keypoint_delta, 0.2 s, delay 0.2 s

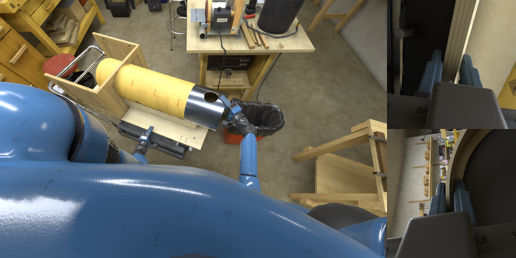R 158 614 469, -52 -3 85, 2 100 5, 13. L -305 905 419, 22 23 95, 6 -97 23, 27. Base. Camera 1391, 0 91 42, 100 0 0

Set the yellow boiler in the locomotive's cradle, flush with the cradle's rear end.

R462514515494515498493490495 L506500499503534491507481502 B500500501
